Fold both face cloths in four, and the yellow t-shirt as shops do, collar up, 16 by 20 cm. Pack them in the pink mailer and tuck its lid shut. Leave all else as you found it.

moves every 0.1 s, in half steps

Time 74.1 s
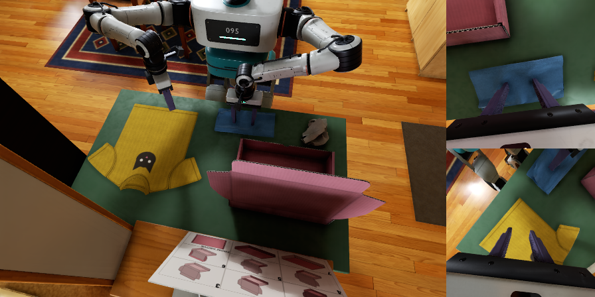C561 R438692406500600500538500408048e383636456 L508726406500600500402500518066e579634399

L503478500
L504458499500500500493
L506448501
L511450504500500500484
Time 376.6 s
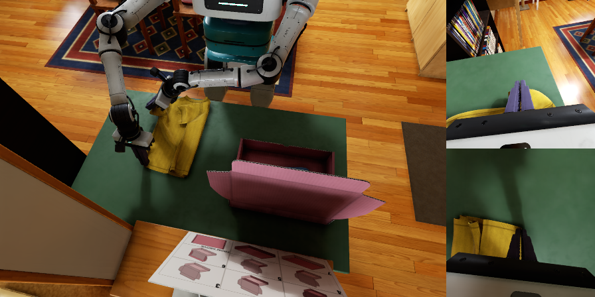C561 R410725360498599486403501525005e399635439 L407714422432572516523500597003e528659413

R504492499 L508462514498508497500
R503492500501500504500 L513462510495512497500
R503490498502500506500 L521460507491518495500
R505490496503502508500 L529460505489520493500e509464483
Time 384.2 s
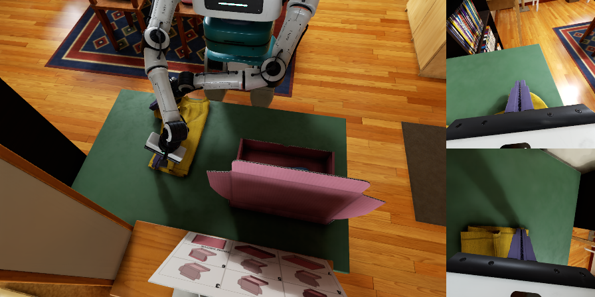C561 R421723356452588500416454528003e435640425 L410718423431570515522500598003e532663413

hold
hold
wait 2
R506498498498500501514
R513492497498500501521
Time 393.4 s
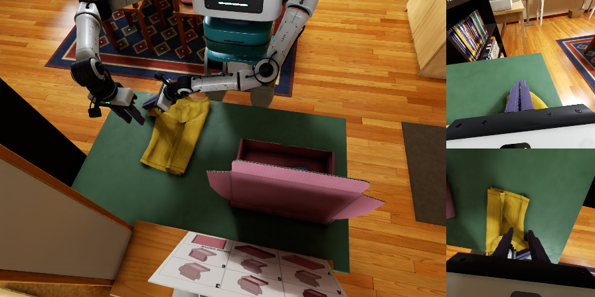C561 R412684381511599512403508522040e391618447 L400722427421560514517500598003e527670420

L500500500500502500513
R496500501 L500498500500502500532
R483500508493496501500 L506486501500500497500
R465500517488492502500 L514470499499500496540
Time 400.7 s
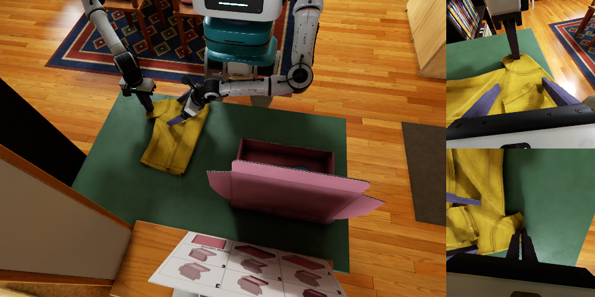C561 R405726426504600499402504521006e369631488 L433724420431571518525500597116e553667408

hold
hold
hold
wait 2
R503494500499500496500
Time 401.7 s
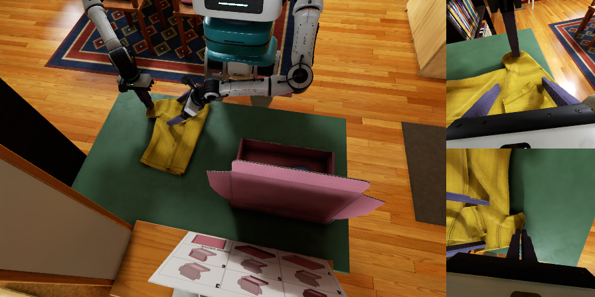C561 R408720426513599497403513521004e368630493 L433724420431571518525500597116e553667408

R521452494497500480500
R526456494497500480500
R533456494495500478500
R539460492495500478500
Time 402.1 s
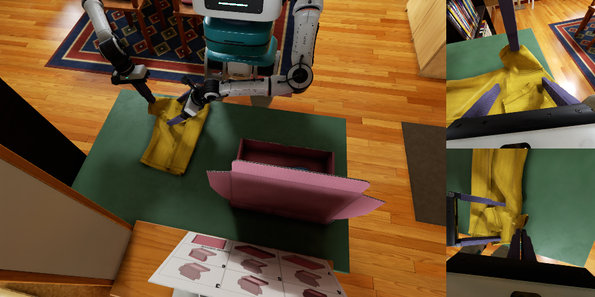C561 R413710425528596494406528521004e368629498 L433724420431571518525500597116e553667408

R544466491495500478500
R548472490497500480500
R548478490498500484500
R548484490498500488500
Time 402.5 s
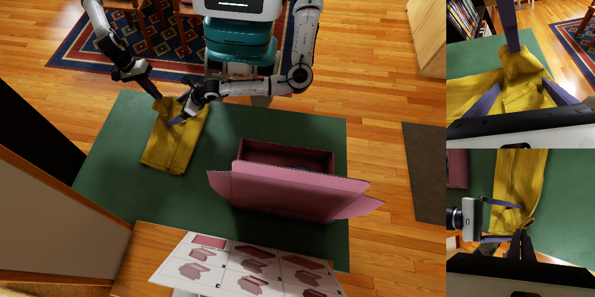C561 R424703423541591491411542520004e368629497 L433724420431571518525500597116e553667408

R551488490498500491500
R551492490498500491500
R548498490498500494500e503494475 Le500500500
R543506489
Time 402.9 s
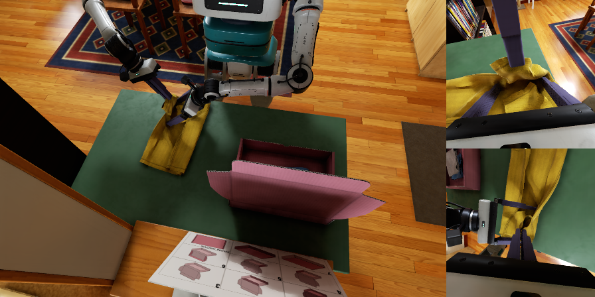C561 R434702421546588491414547519004e368629492 L433724420431571518525500597116e553667408

R538510490499500498500
R526512494
R516508498
R509504498
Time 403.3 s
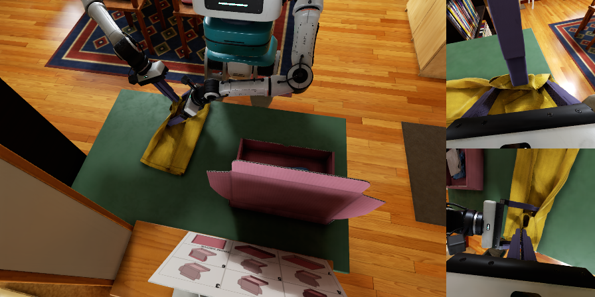C561 R441704420546588490414547519004e369629488 L433724420431571518525500597116e553667408

hold
hold
hold
R509510498
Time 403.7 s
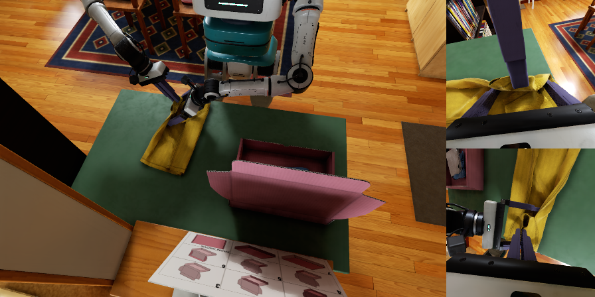C561 R441704419546588490414547519004e369629487 L433724420431571518525500597116e553667408

R518522496
R521526494
R521526494
R519526495
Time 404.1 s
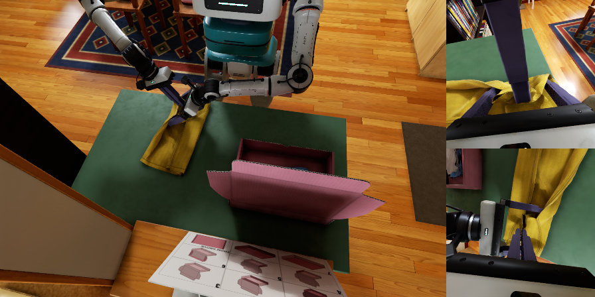C561 R445709418546588490414547519004e370630483 L433724420431571518525500597116e553667408

R519524495
R513514497
R504504499
hold
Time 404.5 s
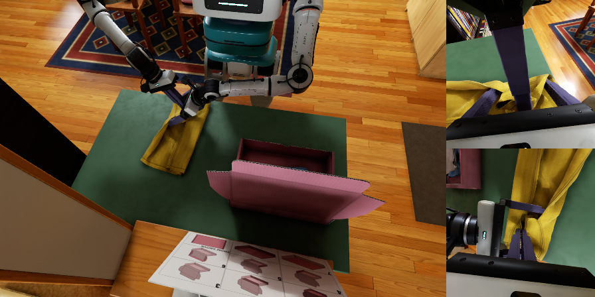C561 R448712418546588490414547519004e371631480 L433724420431571518525500597116e553667408

hold
hold
L509496498
L519490495502498499500
L532478492
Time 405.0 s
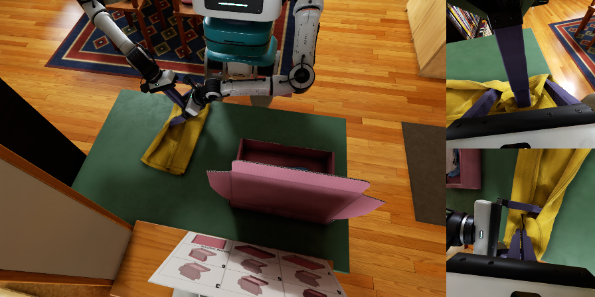C561 R448712418546588490414547519004e371631480 L435723419432571518525500597116e555666407

L541466490
L545460490
R500500500500500503500 L544458491500500500495
R503502500502500509500 L544458491
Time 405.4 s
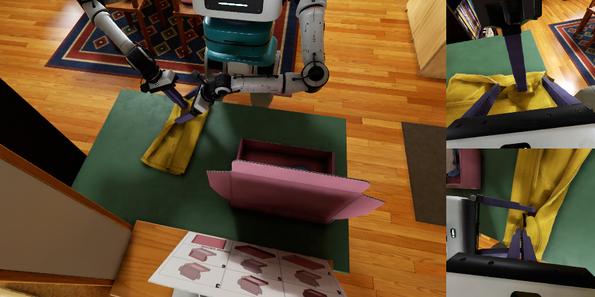C561 R448712418546588490414547519004e371631480 L444715417432571517524500597116e565662405

R504504499503500513500 L545458490500502497491
R506504498502500516500 L545458490
R507506499504500518500 L545460490499500496490
R508508501504500518500 L548462490499500496500
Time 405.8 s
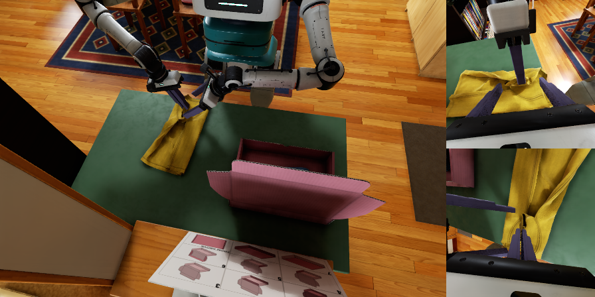C561 R449713418535593492409536520004e373630473 L454706415433572517524500597103e575657403

R507508499504500518500e519486457 L548464490499500496493e524486501
R506508498505500519500 L550470489501500494500e540468499
R506506498503500520500 L553476489501500494489
R506506498505500522500 L554478488498500491500
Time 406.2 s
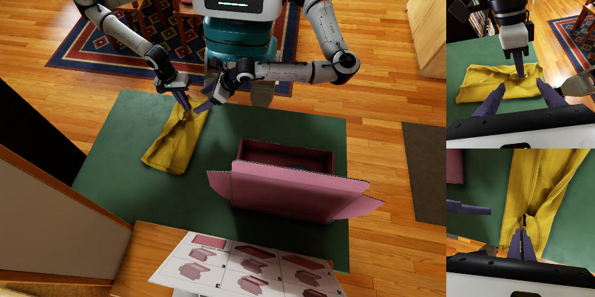C561 R450715417521598495405522521004e378627463 L466699413436575516524499597085e584650403

R506508501506500526500 L555480489497500490488
R504508499507500528500 L556482487497498487500
R506506498506500526500 L560484486497498487489
R504506499506500526500 L560484486497498487500
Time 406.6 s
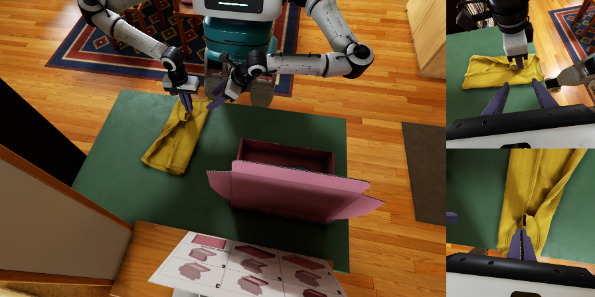C561 R452716417502600499402502521004e387625450 L478694410442581514523500597062e592645405

R506508501506500526500 L560486486497498487491
R506506501504500525500 L557490488498498488500
R504506502505500522500 L551494487498498491497
R503504500504500515500 L538498490499500493500
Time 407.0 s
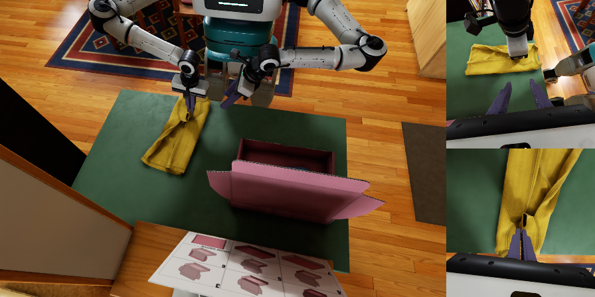C561 R453718417486599503403486521004e398624440 L489692407448585511521500598050e600641408

R503504500503500510500 L525500493e512488506
R500502500 L510500497500500497500
L503500500
hold
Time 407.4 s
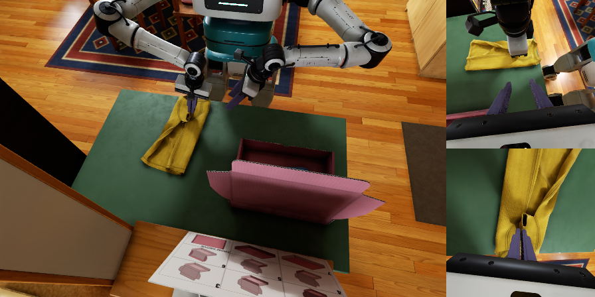C561 R453718417479598504405479521004e401624437 L494692406451586511521499598050e602639408

hold
R506498498500500500511
R513492497500500500519
R526482494501500502500
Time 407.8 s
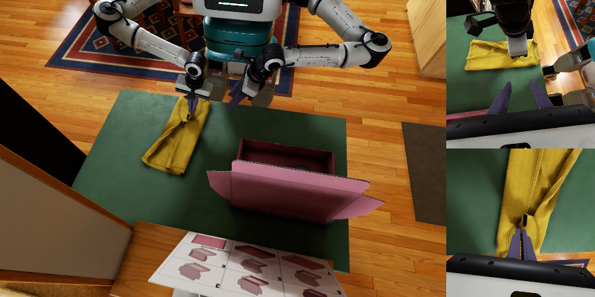C561 R454717417480598504404479521004e402624437 L494692406451586511521499598050e601639408

R534470491502500506523
R522452485501500502500
R501440482498500494503e486464514
R486448476497500490500e470470524
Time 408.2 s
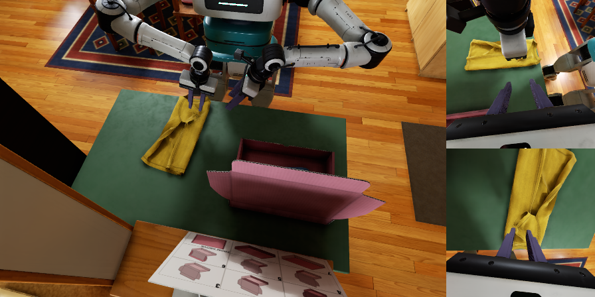C561 R458708414480598504404479521030e405619436 L494692406451586511521499598050e601639408

R480466472498500491500e473482521
R480482468497500492500e480494516
R478492469495500494503
R474496467495502497500
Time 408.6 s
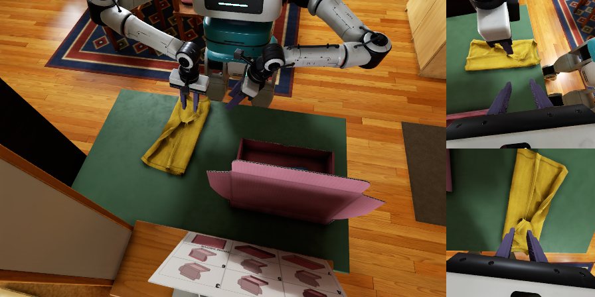C561 R454703407486599502403486521033e399616440 L494692406451586511521499598050e601639408

R470498465495502497500
R466500463495500497500
R463498460493500495500
R461498460493500495500
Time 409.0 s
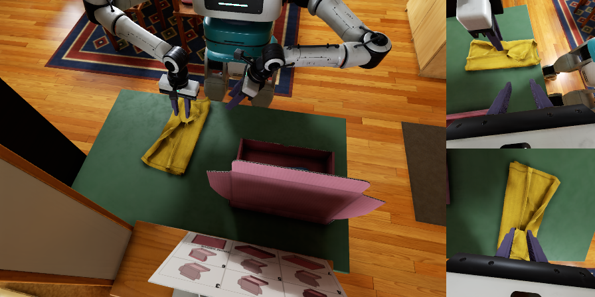C561 R447702399489599498403490523033e395617443 L494692406451586511521499598050e601639408

R458498460493500498503
R455500456493502498500
R451500454495502497505
R446500451493500495500
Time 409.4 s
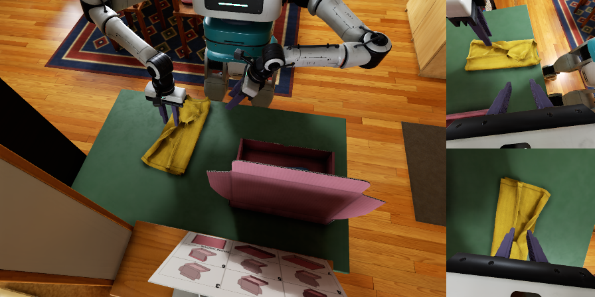C561 R437702390492599494403493524033e391619446 L494692406451586511521499598050e601639408

R445498449493500495506
R442498446495500497500
R439500446495500497500
R440500450493502498500
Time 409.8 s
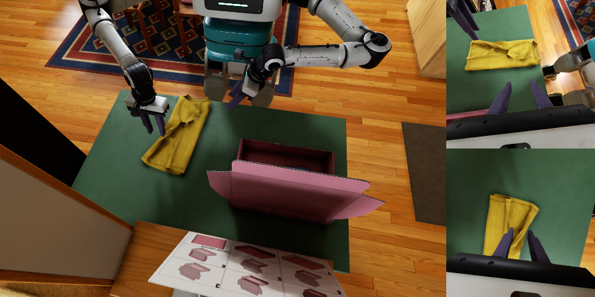C561 R424702378495599490403498524039e389621448 L494692406451586511521499598050e601639408

R446500454493502498500e500500500
R460500465496500498500e502500499
R474498477497500500500
R488500489497500500500
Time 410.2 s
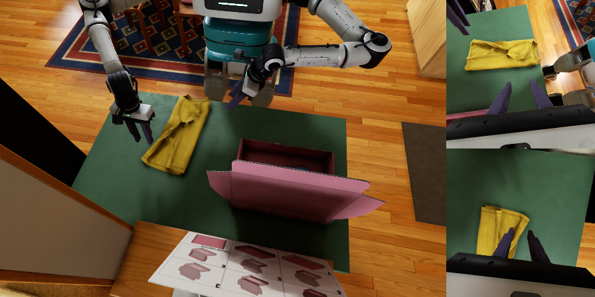C561 R415702370497599487403500525039e389622448 L494692406451586511521499598050e601639408

hold
hold
hold
R493508495500506500500
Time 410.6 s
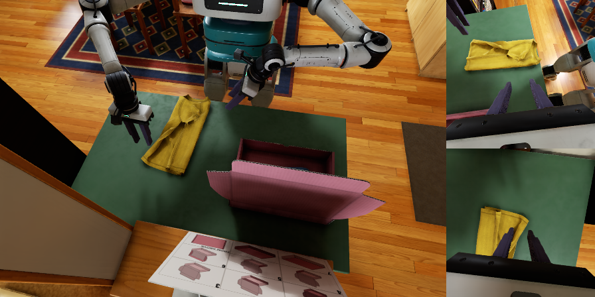C561 R415702370497599486403500524039e389622448 L494692406451586511521499598050e601639408

R488518489500512500497
R485534484499522498500
R481546482498528497500
R482556484498530497497
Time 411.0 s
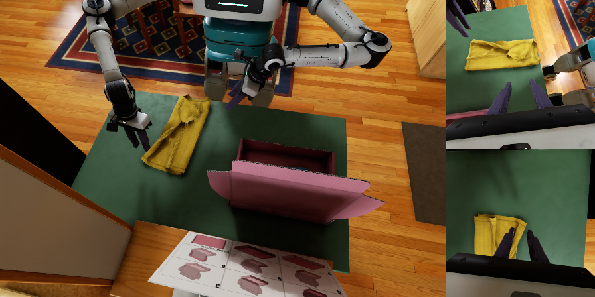C561 R412707367496599487407501536036e391626446 L494692406451586511521499598050e601639408

R487558487499530498500
R493558495499522498500
R499554498497510500500
R500542500
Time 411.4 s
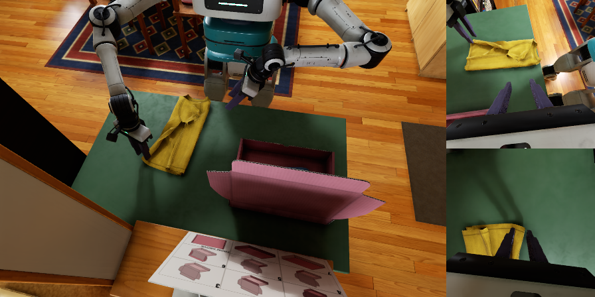C561 R410721365495599487415503553033e393633444 L494692406451586511521499598050e601639408

R500526500
R500512500500500500500
R500504500
hold
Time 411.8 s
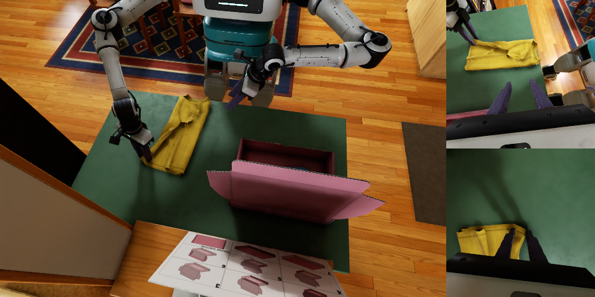C561 R410725365495599486415503553033e394634443 L494692406451586511521499598050e601639408

hold
R500502500
R500504500
R500504500
R500504500
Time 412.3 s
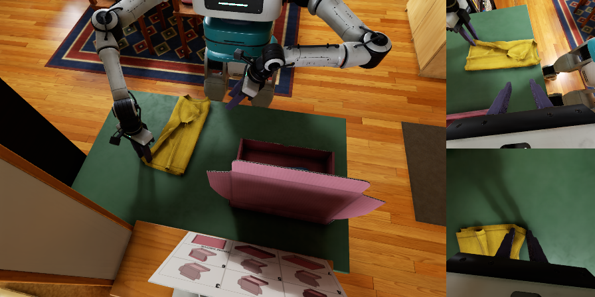C561 R410726365495599486415503553033e394635443 L494692406451586511521499598050e601639408

R500504500
R500504500
R500504500
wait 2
R500504500500500500495
R500506500
R502506499500500500490
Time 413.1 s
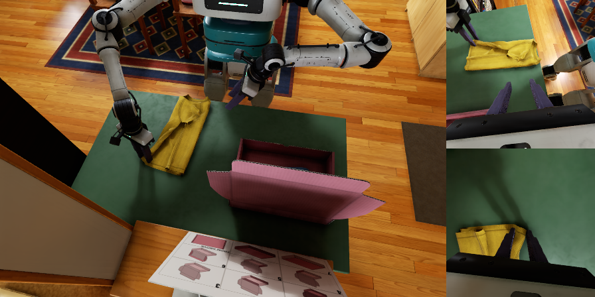C561 R410726365496599486415504553028e394635443 L494692406451586511521499598050e601639408

R502506499
R502508499501500502496
R503508500
R503508500500500500495
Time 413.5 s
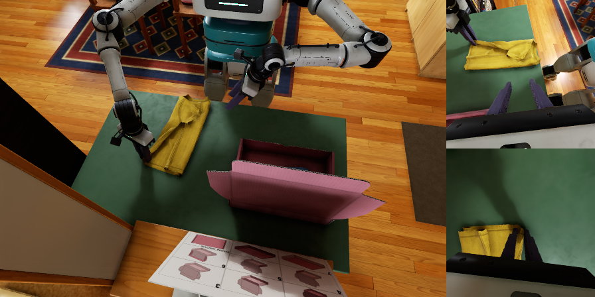C561 R410726365495599486415503553019e395635443 L494692406451586511521499598050e601639408

hold
R502508499501500502493
R505508496501500502493
R504508499
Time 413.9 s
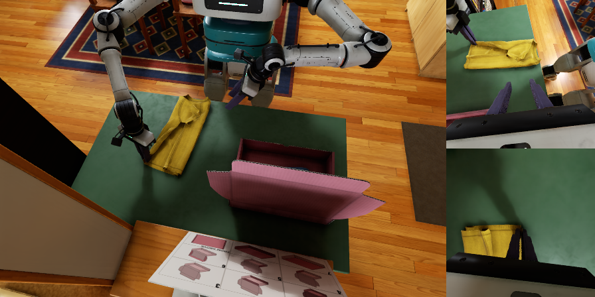C561 R411726364495599486415503553006e395635442 L494692406451586511521499598050e601639408

R503508500
hold
hold
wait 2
R502502499502498503500
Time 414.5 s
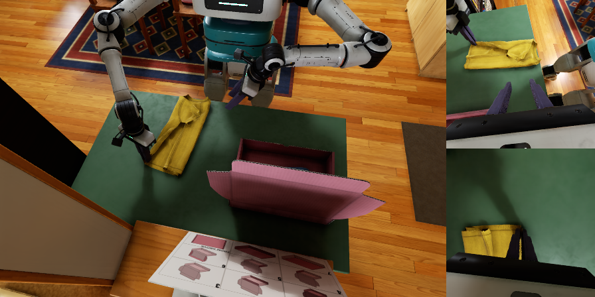C561 R411726364495599486415503553006e395635442 L494692406451586511521499598050e601639408

R504500499506496508500
R506496498510494515500
R506490495512492521490
R507488492513490523500
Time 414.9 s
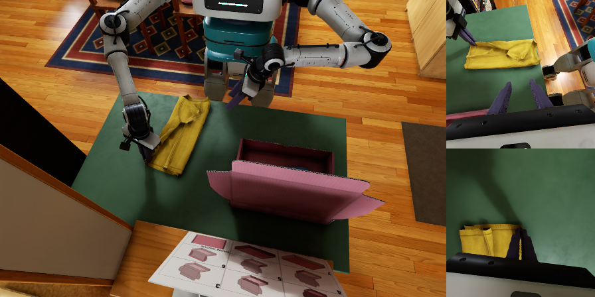C561 R413724363483598493413488548006e402634437 L494692406451586511521499598050e601639408

R505488493514490524500
R508490494513490526500
R508492491510492525500
R508494491510492525500
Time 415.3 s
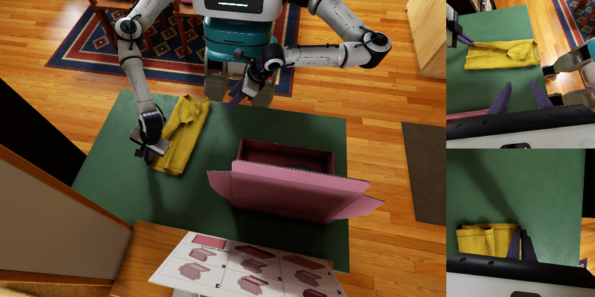C561 R414723362466594501414468540005e415635430 L494692406451586511521499598050e601639408

R508496494511492527500
R508500494510494528500
R508502494508496527500
R508504494507496525500
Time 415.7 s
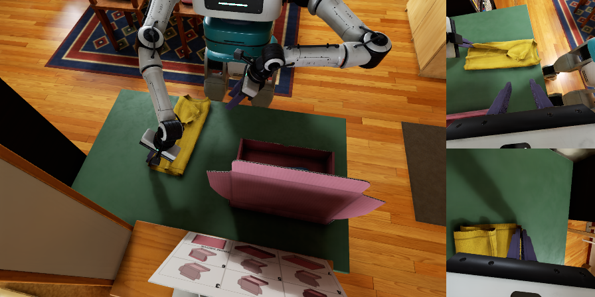C561 R416722360448585505421449534005e431639425 L494692406451586511521499598050e601639408

R508508497506496523500
R506508498505496519500
R504504499504498512500
R502502499
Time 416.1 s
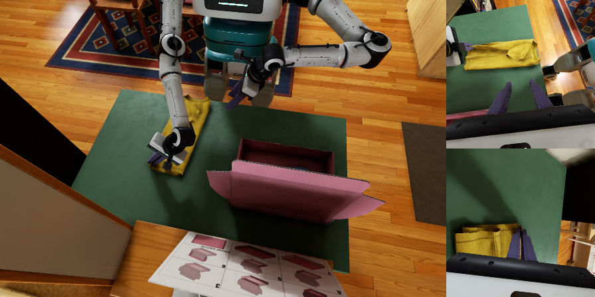C561 R417724360438578507427439530005e446647426 L494692406451586511521499598050e601639408

hold
hold
hold
hold
R496494501500500500511
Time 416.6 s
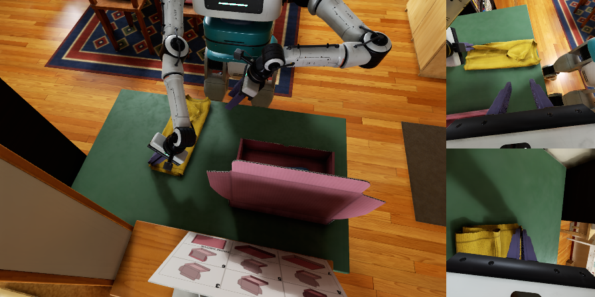C561 R417724360438578507427439530005e449649426 L494692406451586511521499598050e601639408

R495486504498500501514
R511470501
R530458496499500498517
R536452497501496494500
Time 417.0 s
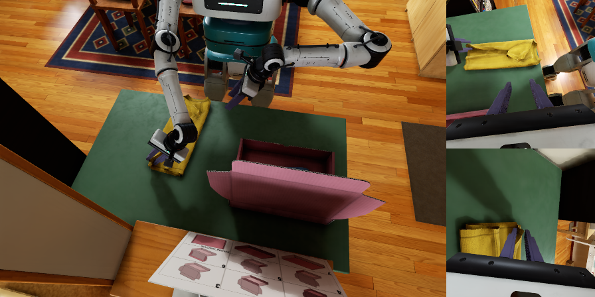C561 R420718360438578506427439531022e443642424 L494692406451586511521499598050e601639408

R526454500503494490500
R513456507502490483500
R510460510501486479505
R507458515500484477500
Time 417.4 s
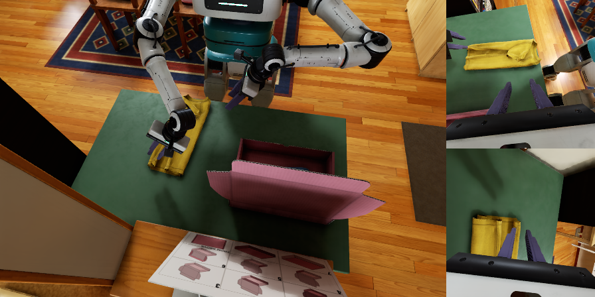C561 R424708361446584502418448524027e430629425 L494692406451586511521499598050e601639408

R506460518501484476500
R508460519501484476500
R509462521503484475505
R507464525501484476500
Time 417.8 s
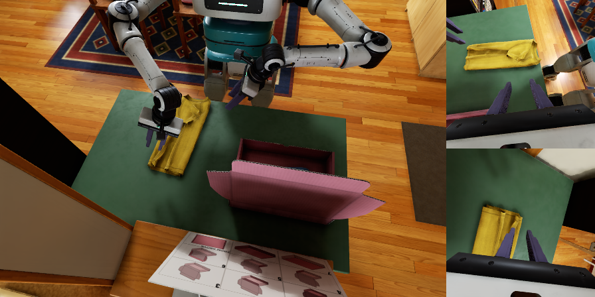C561 R425700364460592497409461514032e414620431 L494692406451586511521499598050e602639408

R508466529501484476503
R509466531501484476500
R509466534503486478500
R509468537503486478500
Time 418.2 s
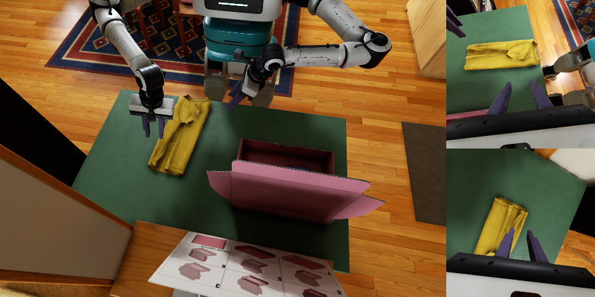C561 R428692372480598493402480501035e401616439 L494692406451586511521499598050e602639408

R509470537501484476505
R509474537503484478500
R507478535502488480500
R506484526502492486500
